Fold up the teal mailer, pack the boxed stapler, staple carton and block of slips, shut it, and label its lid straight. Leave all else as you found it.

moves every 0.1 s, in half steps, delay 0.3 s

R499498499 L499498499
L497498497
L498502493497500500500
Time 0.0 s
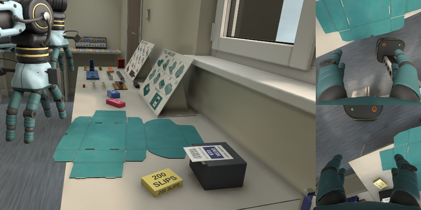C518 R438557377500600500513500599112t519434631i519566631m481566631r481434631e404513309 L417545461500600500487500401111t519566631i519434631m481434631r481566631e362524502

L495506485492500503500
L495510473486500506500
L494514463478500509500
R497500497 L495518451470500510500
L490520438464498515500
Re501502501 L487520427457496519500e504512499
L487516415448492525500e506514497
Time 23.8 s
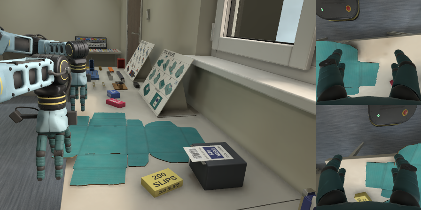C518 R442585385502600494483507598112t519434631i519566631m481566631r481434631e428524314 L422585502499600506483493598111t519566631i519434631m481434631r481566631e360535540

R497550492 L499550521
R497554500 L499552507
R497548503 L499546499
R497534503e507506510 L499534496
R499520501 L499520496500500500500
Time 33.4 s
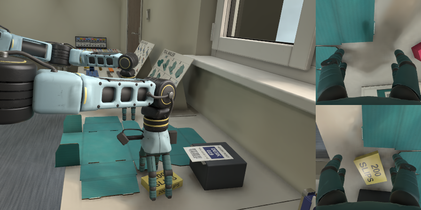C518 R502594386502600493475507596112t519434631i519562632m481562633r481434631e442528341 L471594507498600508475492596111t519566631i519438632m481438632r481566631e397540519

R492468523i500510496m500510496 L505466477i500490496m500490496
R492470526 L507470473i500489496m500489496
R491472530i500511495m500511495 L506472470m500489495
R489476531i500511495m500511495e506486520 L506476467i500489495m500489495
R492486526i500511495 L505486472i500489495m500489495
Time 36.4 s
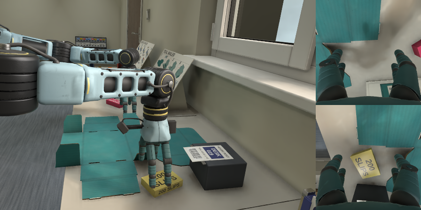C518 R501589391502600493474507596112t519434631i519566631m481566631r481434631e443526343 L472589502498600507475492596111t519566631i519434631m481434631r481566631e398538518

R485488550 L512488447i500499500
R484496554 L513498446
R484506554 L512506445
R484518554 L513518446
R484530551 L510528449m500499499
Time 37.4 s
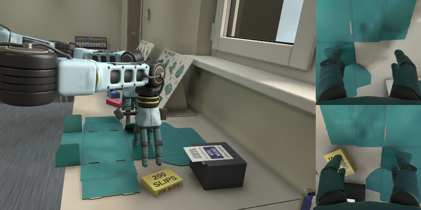C518 R496590411502600493474507596112t519434631i519566631m481566631r481434631e445526356 L477590482498600507475492596111t519566631i519434631m481434631r481566631e406538506

R496514504 L500514494
L499506496
Lm500501500
R499494499i500500499 L497496500i500499499
R499482496e503486500 L497484503
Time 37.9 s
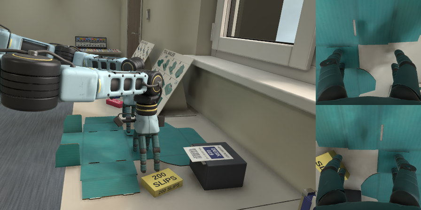C518 R495596413502600493474507596112t519434631i519566631m481566631r481434631e445530359 L478595479498600507475493597111t519566631i519434631m481434631r481566631e407541503

R501468490 L495470511
R502456480 L492456520m500499500
R506450467 L488452533
R508454455i500500501 L487454543
R510464446 L484464551i500500501e485480533
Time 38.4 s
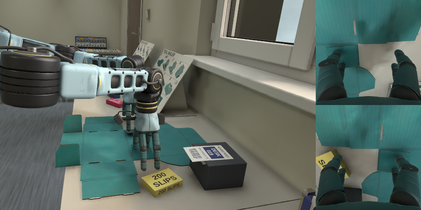C518 R496593413502600493474507596112t519434631i519566631m481566631r481434631e445528358 L478593480498600507475493597111t519566631i519434631m481434631r481566631e407541504

R513476443 L483474555
R512486450 L484486548
Li500501500
hold
R499498496 L497498503
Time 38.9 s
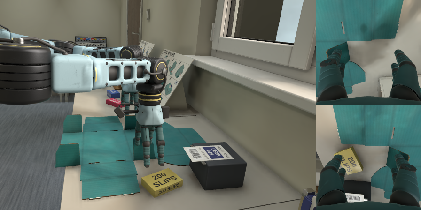C518 R498585403502600494474507596112t519434631i519566631m481566631r481434631e445524351 L475585489499600507475493597111t519566631i519433631m481433631r481566631e404537510

L499498501
hold
hold
R498500484 L490500513
R497502466 L478502529
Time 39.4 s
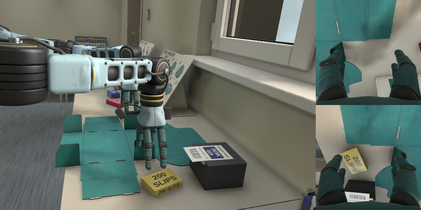C518 R499585400502600493474507596112t519434631i519566631m481566631r481434631e444524349 L475585492498600507475493596111t519566631i519434631m481433631r481566631e403537513

R487504435 L456504552
R476506410 L433506566
R461510390 L411508575500498500500
R448512381e454496386 L395510577
R440514378 L387512577
R438516380 L385516576499500501500e392494569
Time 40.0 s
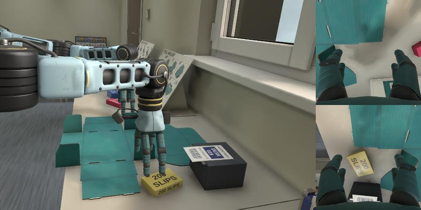C518 R498585392502600493474507596112t519434631i519566631m481566631r481434631e442524341 L469585499499600507475493596111t519566631i519434631m481433631r481566631e397538519

R444524388 L395524571e396490556
R454534400 L411534564e410488541
R469536423 L434536551
R481532445 L455532538
R490520470 L476520522
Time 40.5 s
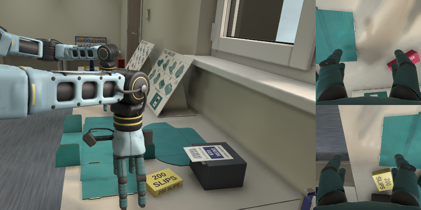C518 R487588368503600494474507596112t519434631i519566631m481566631r481434631e431524318 L448588515499600507474493596111t519566631i519434631m481433631r481566631e375538535

R494510486
L494502503
L497500500
hold
hold
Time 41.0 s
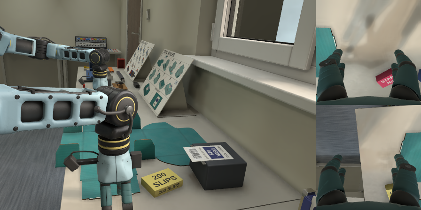C518 R482594357502600493474507596112t519434631i519566631m481566631r481434631e425525310 L439594522499600507474493596111t519566631i519434631m481433631r481566631e365537539

R499504501 L499504499
R499510501 L500510497
R497516503 L501518496
R497518506 L501520493
R496514510 L501514490
R493508513 L503506486
R493500513 L503500486
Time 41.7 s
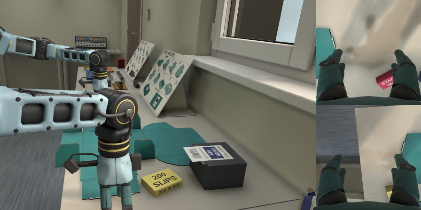C518 R482596357502600493474507596112t519434631i519566631m481566631r481434631e425526311 L439596522498600507474493596111t519566631i519434631m481433631r481566631e366538539

R495496511 L503496489m500501500
R496494507i500501499 L500494492
R497490506 L500490494i500498499m500498499
R499484504i500504498m500504499 L500486494i500496499
R497480503i500505498m500505498 L500480494i500495498m500495498
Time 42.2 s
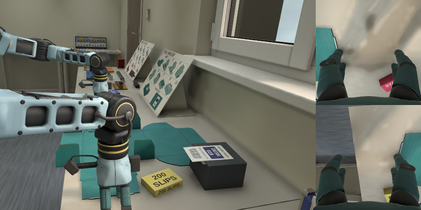C518 R482597359502600493475507596112t519434631i519564632m481564632r481434631e426526312 L439597520498600507474493596111t519566631i519436632m481436632r481566631e367539538

R497476506i500506497m500506498 L501476493i500494498m500494498
R496474507i500507497m500507497 L501474493i500493497m500493497
R496472510i500508497 L501470490i500492497
R495470514m500509496 L503470486i500491497m500492497
R493468519i500510496 L504468482i500490496m500491496
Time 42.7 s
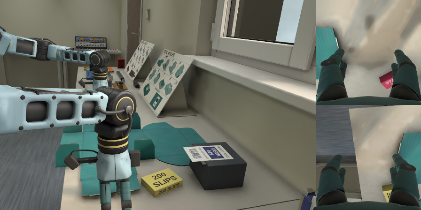C518 R482595360502600493475507596112t519434631i519562632m481562633r481434631e426526311 L440595519498600507474493596111t519566631i519438633m481438632r481566631e367538538

R492466523m500511496 L505468477i500489496m500490496
R492468526i500512495m500512495 L507468473i500488495m500489495
R492472528i500513495 L506470470i500487495m500488495
R489476531m500513494 L508476466i500487494m500488495
R491484527i500513494m500513494 L505484472i500486494m500488495
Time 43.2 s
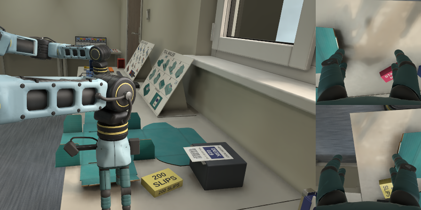C518 R481589362502600493475507596111t519434631i519561632m481562633r481434631e426524312 L440589517498600507474493596111t519566631i519438633m481438632r481566631e369537538

R500508497i500513494m500512494 L497508503i500486493m500488495
R509534462i500513494m500504498 L489534537i500487494
R513558443i500514494m500495503 L484558554i500488494m500499500
R512568447m500493504 L485568550m500504502
R506560467m500493503 L489562531m500507503
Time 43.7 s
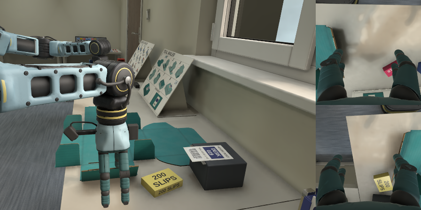C518 R480583366502600494474506596112t519434631i519563632m481573628r481434631e427523313 L441583513499600506474494596111t519566631i519435632m481430629r481566631e371536537

R501546484m500495502 L493546516m500507503
R500526494i500498501 L496526504i500501500m500505502
Ri500496502 L497512500i500503502
R497504500i500494503 Li500505503
Ri500494503 Li500505503
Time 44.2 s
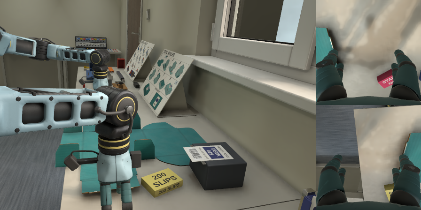C518 R482595357502600494474507596112t519434631i519575627m481567631r481434631e425526311 L439595522498600506474493596111t519566631i519426627m481432630r481566631e366538538

Ri500494503 Li500505503
Ri500494502 Li500506502
hold
Rt500501500m500499500r500501500 Lt500499501i500503501m500501501r500499501
R500502500t500505501i500493502m500493502r500507502 L500502503t500495501i500507502m500507502r500493502
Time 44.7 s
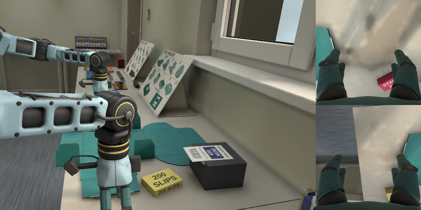C518 R482597357502600493474507596112t519434631i519569630m481566631r481434631e425527311 L439597522498600507474493596111t519566631i519431630m481434631r481566631e366539538

R501504501t500501500i500499500m500499500r500501500 L501504504t500499500i500500499m500501500r500499500
R501504504 L503504500t500497501i500505502m500505502r500495502
R499502507 L501502496t500502499i500498499m500498499r500502499
R497500509i500502499 L501500490t500501499i500498499
R496500510 L503500489i500497498m500497498
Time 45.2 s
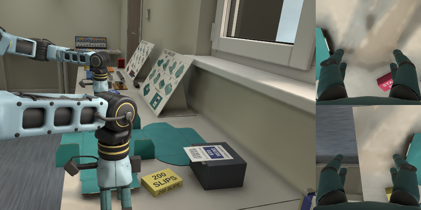C518 R482597357502600493474507596109t519437632i519562632m481562632r481438632e425527311 L439597522498600507474493596109t519563632i519438632m481438632r481563632e366539538

R497496509e504494504 L501498490i500498499m500497498
R497492506e503494503 L500494494
R496484504e503492503 L499484496m500499500
R496478504e500494500 L499476496m500501500
R496472507e503492503 L501470493
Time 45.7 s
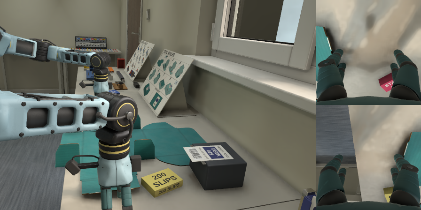C518 R482598359502600493474507596112t519435631i519565631m481564631r481436631e426527312 L440597520498600507474493596111t519564631i519436631m481436631r481564631e367539538

R496466510e504488501 L501468490
R496464513 L503464486e511492500
R495462517 L502462480501502501500
R492460523493502499500 L504458476509500503500m500499500
R489460528484502496500i500501500 L506460470516500504500
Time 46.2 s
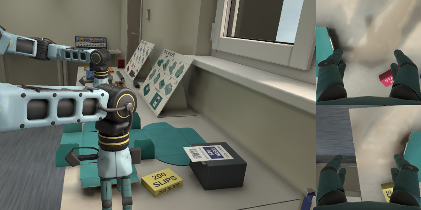C518 R482593360502600493474507596112t519435631i519564631m481564631r481436631e426525312 L440593519498600507474493596111t519564631i519436631m481436631r481564631e367538538

R489458534476500493500 L508458466524500507500m500498500
R489460537472500492500m500502499 L508462463528500508500
R492470528477500495500i500503499 L506472470523500505500i500497499
Rm500503499 Lm500497499
Ri500504499m500504499 Li500496499m500496499
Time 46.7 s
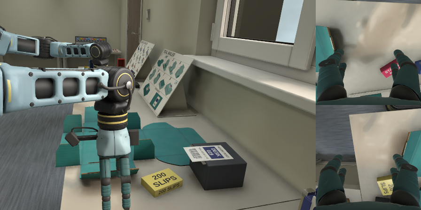C518 R481585365504599487475514596111t519435631i519563632m481563632r481436631e428522315 L441585515496599514475486596111t519564631i519437632m481437631r481564631e373536537

R499498501499500499500i500505498
R499500501m500504499 L499500499i500496499m500496499
Li500496499
Ri500504498m500504498
hold
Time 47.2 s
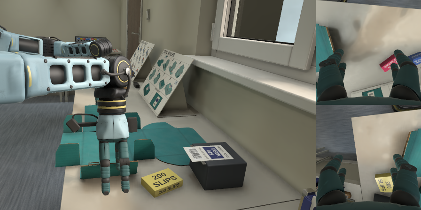C518 R480581368506597477476524594112t519435631i519563632m481563632r481436631e432520319 L442581511494597523475476594111t519564631i519436632m481436632r481564631e378536534

R499500501497500500500 L500500497501500501500
R496494513486498497500 L503494486513500504500i500497498e525494488
R493488524473498493500m500502499 L505488472528500508500m500498499e553484474
R488480538460498489500i500503499 L510480457540500511500e576470459
R487476548454500487500 L512476447546500513500e590444447
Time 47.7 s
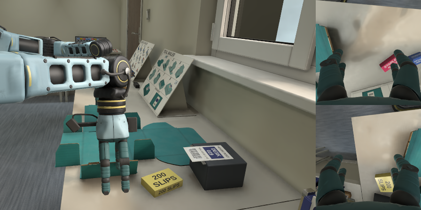C518 R480581368506597477476524594112t519435631i519565631m481565631r481436631e432520319 L442581511494597524475476594111t519564631i519435632m481435631r481564631e378536534

R484476554454500487500e544472601 L514476442546500513500i500497499m500498499e591426435
R483480558456500488500e540468608 L514478442544500512500e585416426
R484488557467500491500e530466598 L513486446534500508500i500498499m500499499e571430429
R484500554480500495500i500502500m500501500e520472583 L510500452e553450440
R487514546497500500500i500501500e511480555 L509516456503498500500e532472458
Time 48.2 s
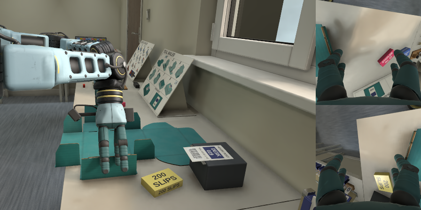C518 R478577375513588454477548585112t519435631i519566631m481565631r481436631e439518332 L444578504487588546478452585111t519564631i519435631m481434631r481564631e392529527

R487528540511500503500e505492530 L509528462487498496500m500500499e517490480
R489538531527500507500e500504497 L506538467474500492500i500499500
R491546524538500509500e497518472 L505544474463500489500
R493552516544500512500i500501500m500501500e492528451 L503552483456500488500m500500501
R496556507547500512500m500501500e487540438 L501556490452500487500
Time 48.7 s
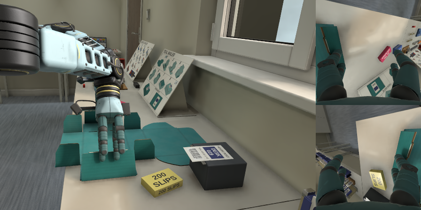C518 R476578385515581443479559578112t519435631i519566631m481566631r481436631e443512347 L447578494484580557479441578111t519564631i519435630m481435630r481564631e402518516

R497558500547500512500m500501500e483546434 L499558499452500487500
R501554493547500512500 L497554506453500485500
R503544491544500512500i500501499 L496544510457500487500
R501532490538500509500m500499500 L496534510462500488500
R501520493527500507500 L496522507473500493500i500501500
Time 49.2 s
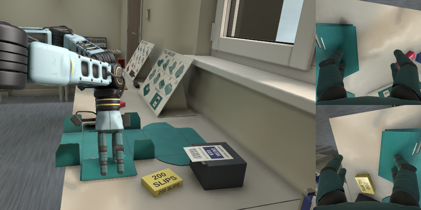C518 R474589389508595469476532591112t519435631i519565632m481565631r481436631e441518337 L448589490491595531475468591111t519564631i519436631m481436631r481564631e396523523

Ri500501499 L499510504m500498499
R500494494 L497494503
R500480492i500501499m500499500 L497478506
R503464483 L493462516i500502501
R505454474 L492452526
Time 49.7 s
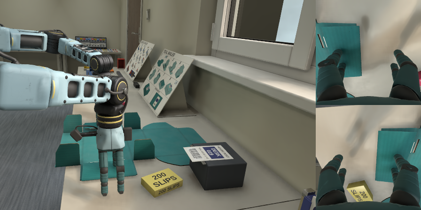C518 R475595388502600494474507596112t519435631i519565631m481565631r481436631e437523327 L448596491498600507474493596111t519564631i519434631m481436631r481564631e387527531

R509452462i500499501 L488452538i500501500
R510456452m500498501 L485458547
R512468445m500499500 L484470554i500499500m500501501
R513478443m500501500 L483480555
R510490457m500501500 L487488543
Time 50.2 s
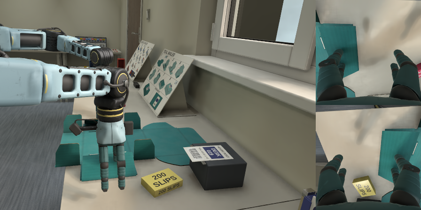C518 R476589384502600494474506596112t519435631i519565630m481565631r481436631e435521323 L447589495498600506474493596111t519564631i519436631m481434631r481564631e384525533

hold
hold
hold
hold
R498516490t500499500i500502500m500501500r500498500e499496499 L495518511t500502500i500499500m500499500r500502500
